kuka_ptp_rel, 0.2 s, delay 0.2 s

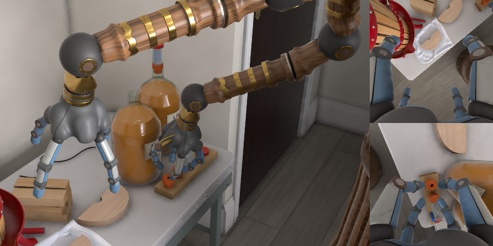R joints -46 -26 47 85 10 -55 89, 417 -480 111, 22 -16 -96, -2 -99 16, 54, tips 0 -37 179, 37 0 179, 0 36 178, -36 0 178. L joints -78 65 104 92 -51 -73 34, 644 -92 417, 17 -17 -97, -55 -84 5, 195, tips 0 110 179, 110 0 179, 0 -110 179, -110 0 179. Torso joints 530. Camera 456 842 1084, -5 -85 -52, -100 5 1

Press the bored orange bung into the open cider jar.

R: PTP_REL {A1 -7.76, A2 3.84, A3 11.99, A4 -5.75, A5 1.33, A6 -3.67, A7 -6.18}
R: GRIP(54.0)
L: PTP_REL {A1 -0.07, A2 -0.01, A3 0.03, A4 0.10, A5 0.05, A6 0.00, A7 -0.04}
